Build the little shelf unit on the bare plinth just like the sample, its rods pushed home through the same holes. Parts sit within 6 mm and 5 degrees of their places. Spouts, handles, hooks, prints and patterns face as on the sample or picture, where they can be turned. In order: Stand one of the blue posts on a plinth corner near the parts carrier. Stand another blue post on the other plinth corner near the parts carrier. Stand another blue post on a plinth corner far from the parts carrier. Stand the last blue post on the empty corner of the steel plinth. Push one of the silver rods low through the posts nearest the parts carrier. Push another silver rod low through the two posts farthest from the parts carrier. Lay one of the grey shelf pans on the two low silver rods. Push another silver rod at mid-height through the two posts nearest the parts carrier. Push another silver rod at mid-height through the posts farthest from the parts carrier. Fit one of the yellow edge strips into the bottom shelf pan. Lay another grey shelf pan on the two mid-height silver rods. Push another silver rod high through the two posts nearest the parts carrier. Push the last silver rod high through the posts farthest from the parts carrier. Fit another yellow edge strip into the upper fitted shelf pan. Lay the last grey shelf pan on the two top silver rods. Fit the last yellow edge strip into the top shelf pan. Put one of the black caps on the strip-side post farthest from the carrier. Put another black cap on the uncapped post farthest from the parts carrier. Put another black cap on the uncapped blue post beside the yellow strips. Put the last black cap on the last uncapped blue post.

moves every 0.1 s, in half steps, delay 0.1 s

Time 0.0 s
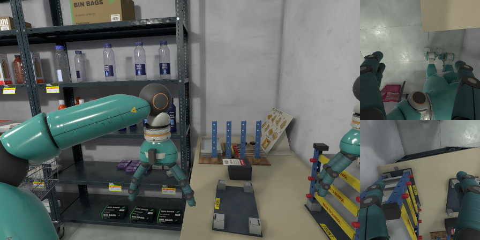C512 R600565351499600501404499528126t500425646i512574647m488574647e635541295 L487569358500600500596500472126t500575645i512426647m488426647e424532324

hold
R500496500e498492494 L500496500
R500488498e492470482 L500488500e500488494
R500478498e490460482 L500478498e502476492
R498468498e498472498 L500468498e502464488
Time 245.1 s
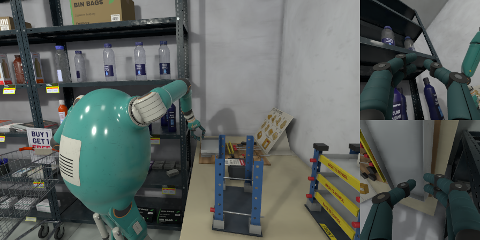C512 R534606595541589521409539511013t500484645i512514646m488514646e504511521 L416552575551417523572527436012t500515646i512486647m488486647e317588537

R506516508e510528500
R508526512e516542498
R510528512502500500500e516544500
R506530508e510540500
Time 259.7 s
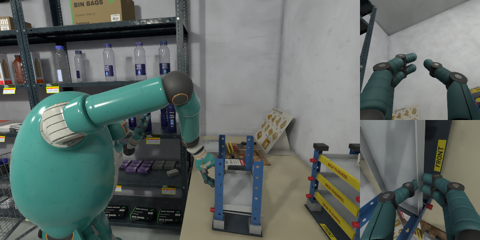C512 R538611445550586508414549515000t500493645i512510646m488508646e499508389 L454552521555417487518527405012t500515646i512486647m488486647e352588551

R500504500e502504506
hold
hold
R498498500
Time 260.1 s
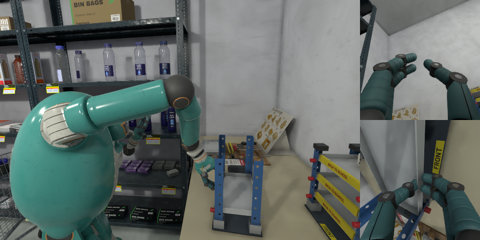C512 R538613445551586508414549515000t500493645i512510646m488507646e499508389 L454552521555417487518527405012t500515646i512486647m488486647e352588551

R500500500498500500500t500521488i500486494m500486494
Rt500507496i500495498m500495498
Rt500499500i500501500m500501500
Rt500498500i500502500m500503500
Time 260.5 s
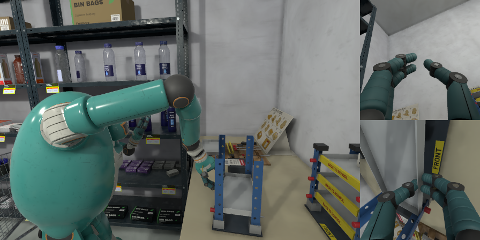C512 R538613445550586508414548514000t500492645i512510646m488507645e499508389 L454552521555417487518527405012t500515646i512486647m488486647e352588551

Rt500498499i500503500m500504500
Rt500497499i500504500m500505500
Rm500503500
R498500500t500498500
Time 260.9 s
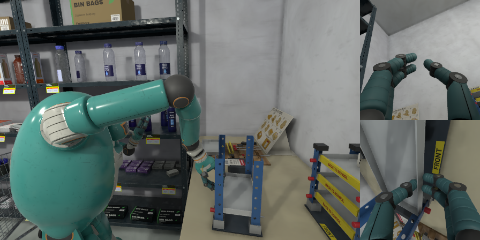C512 R538613445550586507414549514007t500488645i512514646m488511645e499508389 L454552521555417487518527405012t500515646i512486647m488486647e352588551

Rt500497500i500499500m500501500
Rm500502501
R500498500i500499500
R500482500t500499501m500502501
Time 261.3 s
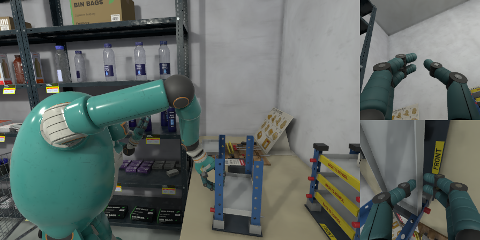C512 R538613445550586507414549514011t500485645i512514646m488513646e499508389 L454552521555417487518527405012t500515646i512486647m488486647e352588551

R500462500
R500434502e484450486
R500414500e478436485
R500398502e471428479
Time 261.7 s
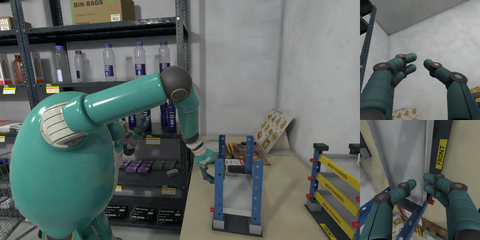C512 R538599445551586507414550514012t500485646i512514646m488514646e496498387 L454552521555417487518527405012t500515646i512486647m488486647e352588551

R500394500500500502500e467430475
R502384502e463432473
R500386502e465442473
R500396500500500500500e469454475
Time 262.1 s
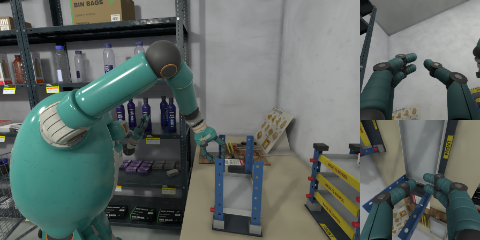C512 R538575445550586507414549514012t500485646i512514646m488514646e489484381 L454552521555417487518527405012t500515646i512486647m488486647e352588551

R500406500e469458479
R502426502
R500454500
R500478500
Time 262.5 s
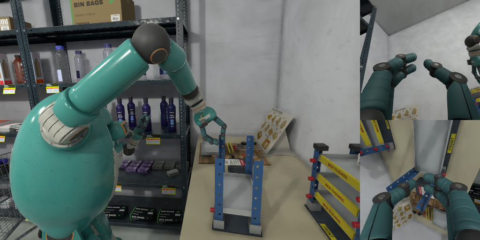C512 R538560445550586507414549514012t500485646i512514646m488514646e484478377 L454552521555417487518527405012t500515646i512486647m488486647e352588551

hold
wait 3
R500502502
R494504504504500504500
R486510510508500508500
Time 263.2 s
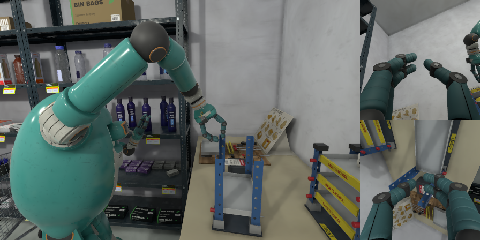C512 R538559445550586507414549514012t500485646i512514646m488514646e484478377 L454552521555417487518527405012t500515646i512486647m488486647e352588551

R476516517512500512500e502504494
R465520527518498518500e502504494
R453520535525498521500e504508488
R443522541529500527500e508516484
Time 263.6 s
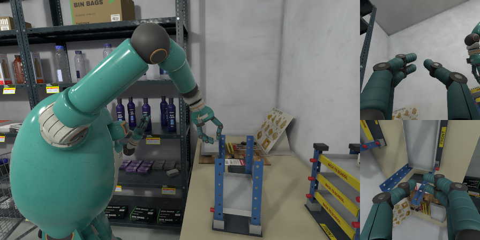C512 R532563450540590518409537519012t500485646i512514646m488514646e485479375 L454552521555417487518527405012t500515646i512486647m488486647e352588551

R435518548533502531500e510520482
R431510552539504535500e508518482
R427504556543506539500e509524474
R437484558547510537500e507524472
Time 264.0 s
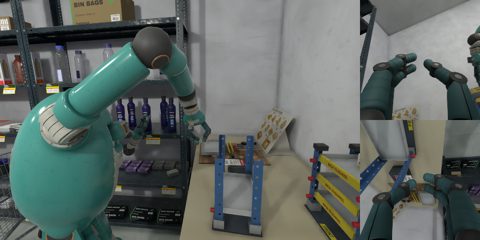C512 R516566461519590540404508527012t500485646i512514646m488514646e486483371 L454552521555417487518527405012t500515646i512486647m488486647e352588551

R459466555549512533500e505522470
R487454548549514529500e507528468
R515436540549516523500e505530464
R539422533552520519500e503530464
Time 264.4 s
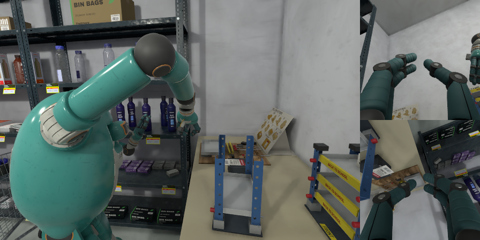C512 R509557473504573568409475533012t500485646i512514646m488514646e487488364 L454552521555417487518527405012t500515646i512486647m488486647e352588551

R559420521552528515500e501530462
R578414504552534513500e499530460
R592412488550538511500e497528460
R605422467548544509500e495530460
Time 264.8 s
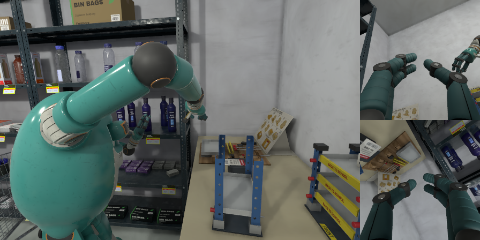C512 R521540477513547588419454536012t500485646i512514646m488514646e487492358 L454552521555417487518527405012t500515646i512486647m488486647e352588551

R619424445544552509500
R624434421538556509500
R625456399534558511500e491534458
R623468381530562513500e487530458
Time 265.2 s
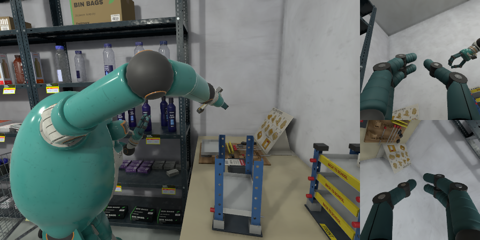C512 R550522464548517586442433546012t500485646i512514646m488514646e485500348 L454552521555417487518527405012t500515646i512486647m488486647e352588551

R615486363522564517500e485524462
R600500351516562520500e481522462
R586524342511560524500e481522464
R568530340509558526500e479518467
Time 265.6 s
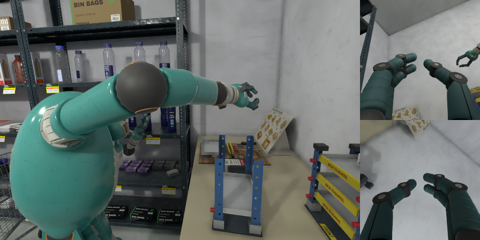C512 R576521433580515557476420555012t500485646i512514646m488514646e481504339 L454552521555417487518527405012t500515646i512486647m488486647e352588551

R548546341505554530500e481520468
R528552349503548534500e479514471
R512556360501542536500e477510473
R497556372501538538500e477508475
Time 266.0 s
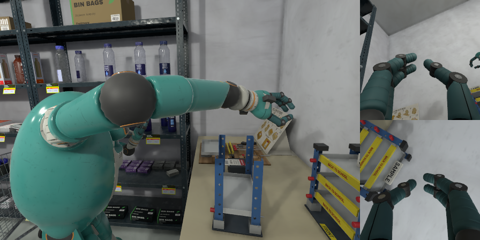C512 R586531398591535524517417554012t500485646i512514646m488514646e477508333 L454552521555417487518527405012t500515646i512486647m488486647e352588551

R483560382501532540500e477506477
R471558401503526538500e479508479
R464548415505522536500e480506481
R460548429505516536500e482508482
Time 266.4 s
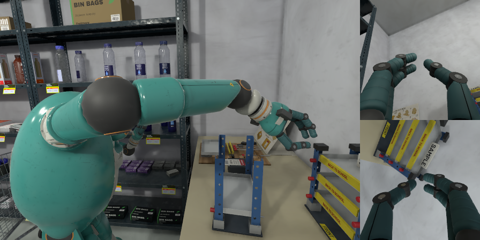C512 R582544373580559505551427545012t500485646i512514646m488514646e472509328 L454552521555417487518527405012t500515646i512486647m488486647e352588551

R461538441505512532500
R461534453505508528500
R463526463507506526500
R465520471507504522500
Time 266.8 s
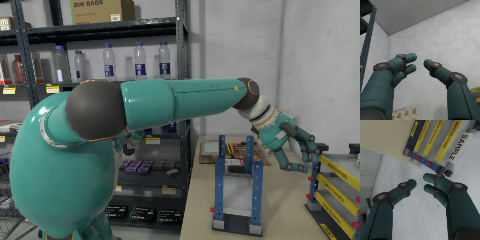C512 R573553361565576502570439538012t500485646i512514646m488514646e468510324 L454552521555417487518527405012t500515646i512486647m488486647e352588551

R469516479504502518500
R476512485504502514500
R484508490504502512500
R490504494
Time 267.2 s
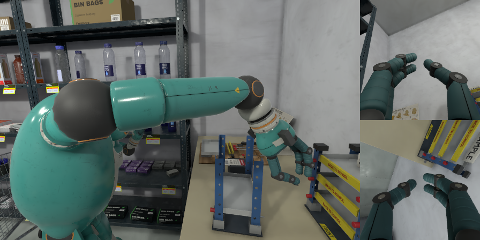C512 R567556356555583504578447535012t500485646i512514646m488514646e466509323 L454552521555417487518527405012t500515646i512486647m488486647e352588551

hold
hold
R502500502t500499500i500501501
R508506516500498500500t500497500i500504501m500503501
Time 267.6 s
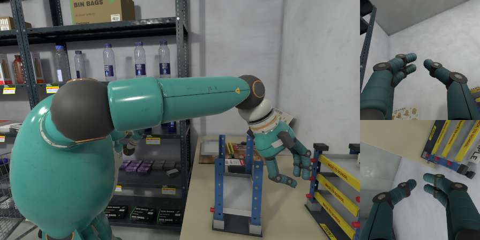C512 R566557356553584504579449534012t500485646i512514646m488514646e466509323 L454552521555417487518527405012t500515646i512486647m488486647e352588551

R517512534500496500500m500503500
R527520555500494500500m500503500
R534524569500494500500
R528522561500496500500
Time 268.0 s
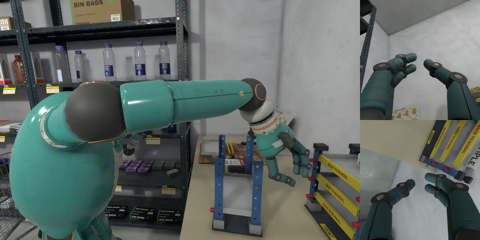C512 R570560365553585506577449537018t500482646i512517647m488517647e473512328 L454552521555417487518527405012t500515646i512486647m488486647e352588551

R519514542500496500500
R511506522500498500500
hold
hold
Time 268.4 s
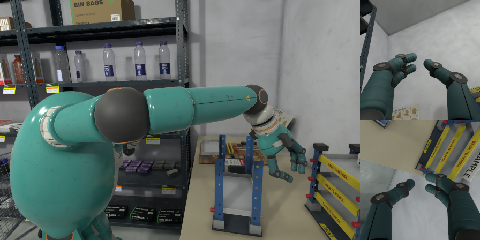C512 R574563373553585507577449538018t500482646i512518647m488517647e477513331 L454552521555417487518527405012t500515646i512486647m488486647e352588551

hold
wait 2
R500502498
hold
hold
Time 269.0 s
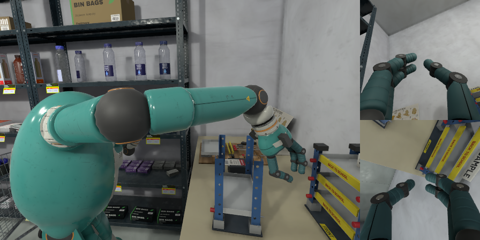C512 R574563373553585507577449538018t500482646i512518647m488517647e477513331 L454552521555417487518527405012t500515646i512486647m488486647e352588551

hold
B502501503
B505503510
B510505521
B516508532
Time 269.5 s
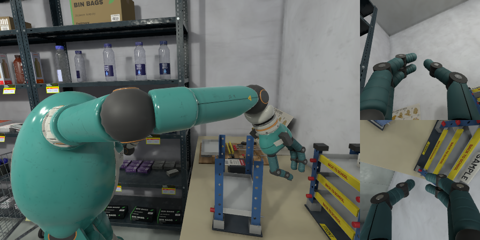C512 R577563379553585509576449541018t500482646i512518647m488517647e482513335 L453552524555417488521527406012t500515646i512486647m488486647e350588551

B522511543
B526513553
B529515560
B532517567
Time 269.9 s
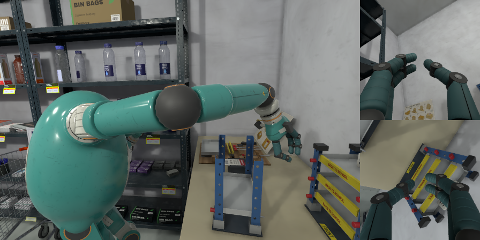C512 R592563410551585515570449550018t500482646i512518647m488517647e499513350 L450552537556417496533527410012t500515646i512486647m488486647e346588551

B535519572
B537520576
B538521578
B538521579
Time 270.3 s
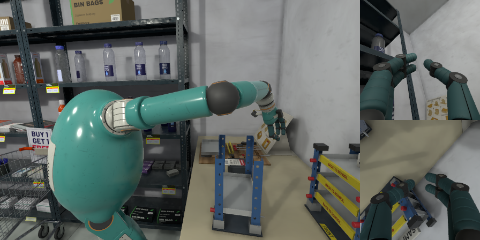C512 R608563473545585528555449566018t500482646i512518647m488517647e536513397 L439552562556418510554527421012t500515646i512486647m488486647e333588548

B537521577
B536520576
B534519571
B532517565
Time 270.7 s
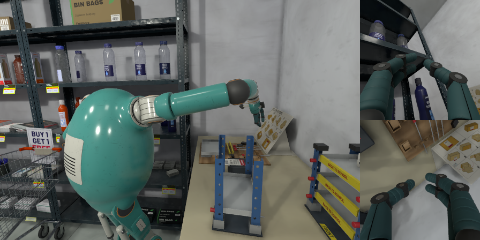C512 R608563533538585537539449577018t500482646i512518647m488517647e555513442 L423552580552418522571527435012t500515646i512486647m488486647e324588543

B528515557
B524512549
R498498496 B519510540
B514507530
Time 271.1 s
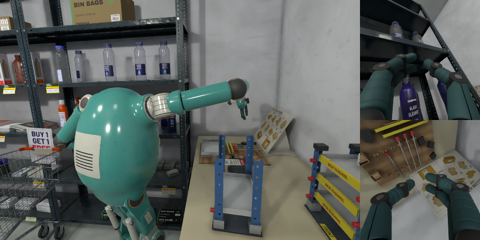C512 R601563572532585542527449582018t500482646i512518647m488517647e562513474 L411552591548417530580527446012t500515646i512486647m488486647e318588539

B509504518
B504502508
hold
hold
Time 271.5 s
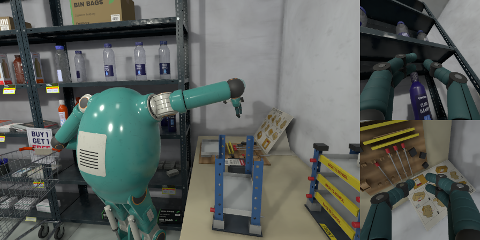C512 R598563580531585543524449583018t500482646i512518647m488517647e563513481 L408552593547417531582527449012t500515646i512486647m488486647e317588538

hold
hold
hold
hold
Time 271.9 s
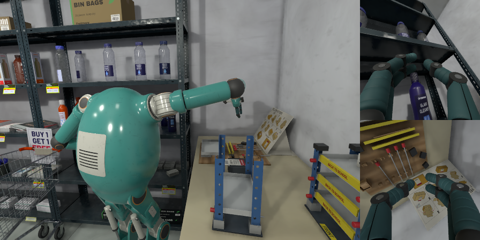C512 R598563580531585544524449583018t500482646i512518647m488517647e563513481 L408552593547417531582527449012t500515646i512486647m488486647e317588538

hold
R498518498500498500500
R496542496500496500500
R494570492500494500500
R492590490500494500500
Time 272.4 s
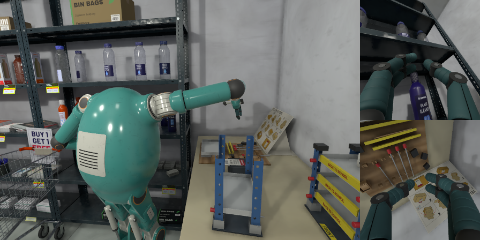C512 R598569579530585544522449583018t500482646i512518647m488517647e564516480 L408552593547417531582527449012t500515646i512486647m488486647e317588538

R490604488500492500500
R488606488500492498500
R488610488500492498500e504532500
R490606488500492500500
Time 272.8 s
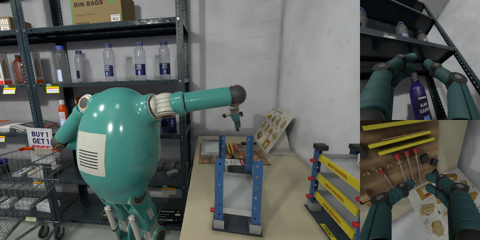C512 R595591577528585546517449584018t500482646i512518647m488517647e565523479 L408552593547417531582527449012t500515646i512486647m488486647e317588538

R490602488500492500500
R492594490502492500500
R494574492500494500500
R494548494500496500500
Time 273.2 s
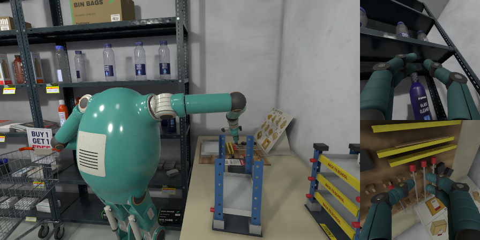C512 R593613575525584547512449585018t500482646i512518647m488517647e565532480 L408552593547417531582527449012t500515646i512486647m488486647e317588538

R498522498
hold
R500502500
hold
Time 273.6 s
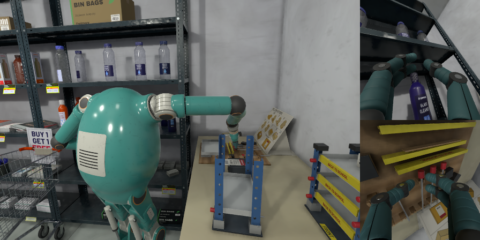C512 R592617574524584548511448585018t500482646i512518647m488517647e565533481 L408552593547417531582527449012t500515646i512486647m488486647e317588538

R500502500
R502510508500498500500
R504520514
R506524516
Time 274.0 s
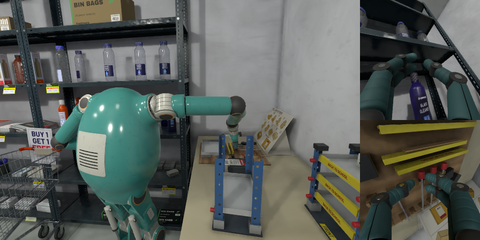C512 R593619575524584548510449585018t500482646i512518647m488517647e565535482 L408552593547417531582527449012t500515646i512486647m488486647e317588538

R506522516
R506520512
R506518510
R504512506
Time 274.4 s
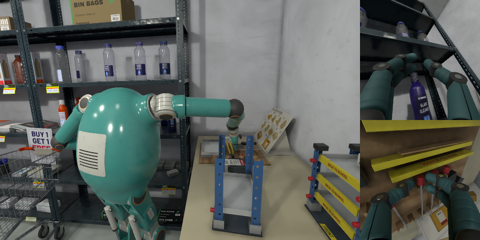C512 R594623578524584548511449585018t500482646i512518647m488517647e564538485 L408552593547417531582527449012t500515646i512486647m488486647e317588538

hold
hold
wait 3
R500500498
hold
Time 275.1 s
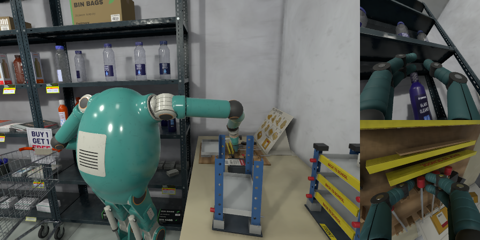C512 R594625579524584548511449585018t500482646i512518647m488517647e564539486 L408552593547417531582527449012t500515646i512486647m488486647e317588538

hold
hold
Rt500506500i500494500m500495500
hold
Rt500506500i500494500m500495500
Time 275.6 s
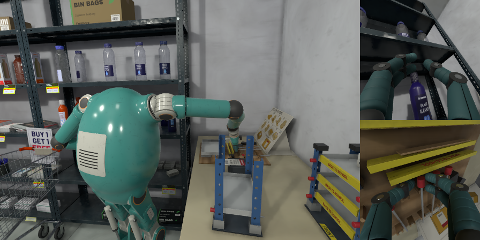C512 R594625579524584548511448585013t500485646i512515648m488515647e564539486 L408552593547417531582527449012t500515646i512486647m488486647e317588538

Ri500499499m500501500
Rt500507497i500493497m500495498
Rt500513494i500488495m500490496
Rt500517491i500484493m500485494
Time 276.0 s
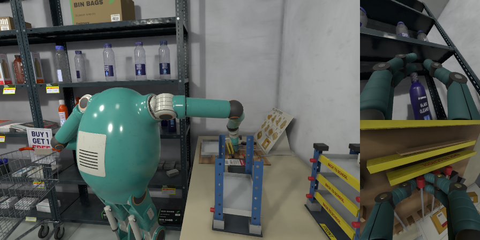C512 R594625579524584548511448585009t500488645i512515647m488514646e564539486 L408552593547417531582527449012t500515646i512486647m488486647e317588538

Ri500483493m500487495
Ri500483493
Rt500514493
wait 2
R502490500
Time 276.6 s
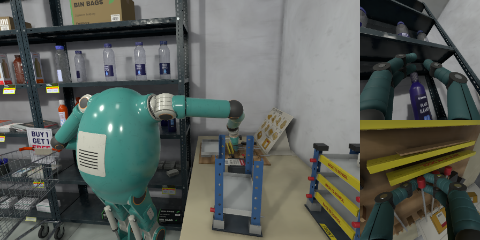C512 R594625579524584548510448585007t500489645i512514647m488512646e564539486 L408552593547417531582527449012t500515646i512486647m488486647e317588538

R502476500
R500464502e502474496
R498460502t500510496i500487495m500494498
R500464502
